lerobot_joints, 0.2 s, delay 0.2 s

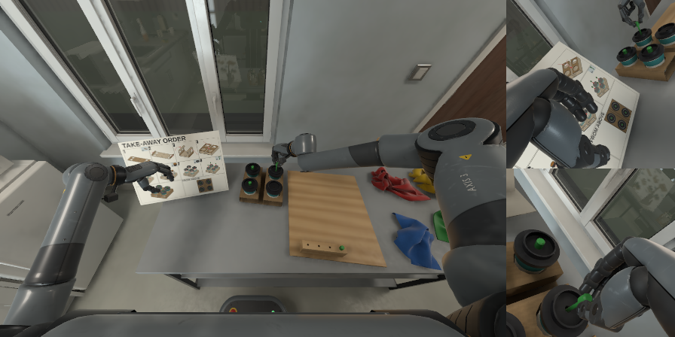R joints 82 49 -115 85 45 -15 69, 677 -116 141, 3 4 -100, 88 47 5, 5, tips 17 33 123, 24 56 125, 6 53 123, -14 42 57. L joints -5 38 14 114 73 -72 -32, 507 340 205, 13 -21 -97, -77 60 -23, 44, tips 17 -17 124, 26 -77 124, 6 -77 124, -15 -77 121. Torso joints 811. Base. Head 0 49. Camera 128 -2 723, 66 0 -75, 0 -100 0
{"right_j1.pos": 81.9, "right_j2.pos": 48.8, "right_j3.pos": -114.6, "right_j4.pos": 84.7, "right_j5.pos": 45.0, "right_j6.pos": -14.8, "right_j7.pos": 68.5, "right_grip.pos": 5, "right_thumb_x.pos": 16.7, "right_thumb_y.pos": 33.2, "right_thumb_z.pos": 123.2, "right_index_x.pos": 24.3, "right_index_y.pos": 56.3, "right_index_z.pos": 125.0, "right_middle_x.pos": 5.6, "right_middle_y.pos": 52.9, "right_middle_z.pos": 123.3, "right_ring_x.pos": -13.5, "right_ring_y.pos": 42.5, "right_ring_z.pos": 56.5, "left_j1.pos": -5.1, "left_j2.pos": 37.6, "left_j3.pos": 13.6, "left_j4.pos": 114.2, "left_j5.pos": 72.6, "left_j6.pos": -71.8, "left_j7.pos": -32.1, "left_grip.pos": 46, "left_thumb_x.pos": 16.7, "left_thumb_y.pos": -17.0, "left_thumb_z.pos": 123.6, "left_index_x.pos": 26.3, "left_index_y.pos": -77.2, "left_index_z.pos": 124.3, "left_middle_x.pos": 5.6, "left_middle_y.pos": -77.1, "left_middle_z.pos": 124.4, "left_ring_x.pos": -15.3, "left_ring_y.pos": -77.2, "left_ring_z.pos": 121.4, "t1.pos": 811.0, "forward.pos": 0.0, "left.pos": 0.0, "turn_left.pos": 0.0, "pan.pos": 0.0, "tilt.pos": 48.7}

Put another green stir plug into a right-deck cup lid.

{"right_j1.pos": 75.9, "right_j2.pos": 46.0, "right_j3.pos": -111.5, "right_j4.pos": 79.6, "right_j5.pos": 41.0, "right_j6.pos": -14.1, "right_j7.pos": 68.9, "right_grip.pos": 0, "right_thumb_x.pos": 18.8, "right_thumb_y.pos": 42.1, "right_thumb_z.pos": 121.2, "right_index_x.pos": 23.3, "right_index_y.pos": 47.2, "right_index_z.pos": 122.3, "right_middle_x.pos": 5.6, "right_middle_y.pos": 51.4, "right_middle_z.pos": 122.9, "right_ring_x.pos": -13.3, "right_ring_y.pos": 41.7, "right_ring_z.pos": 57.2, "left_j1.pos": -5.2, "left_j2.pos": 37.6, "left_j3.pos": 13.6, "left_j4.pos": 114.3, "left_j5.pos": 72.6, "left_j6.pos": -71.7, "left_j7.pos": -32.1, "left_grip.pos": 46, "left_thumb_x.pos": 16.7, "left_thumb_y.pos": -17.2, "left_thumb_z.pos": 123.6, "left_index_x.pos": 26.6, "left_index_y.pos": -76.6, "left_index_z.pos": 124.3, "left_middle_x.pos": 5.6, "left_middle_y.pos": -76.6, "left_middle_z.pos": 124.4, "left_ring_x.pos": -15.5, "left_ring_y.pos": -76.8, "left_ring_z.pos": 121.3, "t1.pos": 811.1, "forward.pos": 0.0, "left.pos": 0.0, "turn_left.pos": 0.0, "pan.pos": 0.0, "tilt.pos": 48.7}
